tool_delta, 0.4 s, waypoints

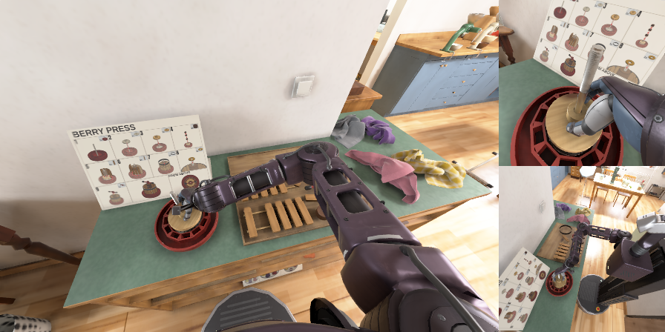R -216 499 263, -42 88 -22, -46 0 89, 47, tips 12 9 105, 20 69 105, 5 69 105, -8 34 53, -18 33 48. Base. Camera 1383, 0 74 68, 100 0 0

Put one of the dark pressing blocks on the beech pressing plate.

R500500490500500500505t500495500i500506500m500506500r500500502l500500502 B500500500
